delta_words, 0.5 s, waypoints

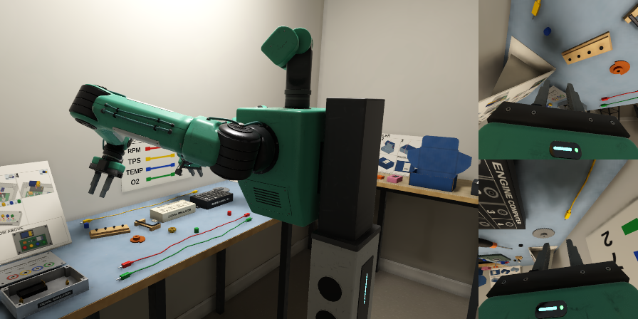R -202 385 1646, 22 72 66, -95 -1 32, 34. L -499 350 1159, -27 88 -40, 96 19 -22, 34. Base. Camera 504, 0 18 98, 100 -3 0

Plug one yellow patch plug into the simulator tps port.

R left 25 down 33 away 22 tipleft 1 L left 43 down 58 away 85 tipnear 16 cw 31 tipleft 2 B500500500
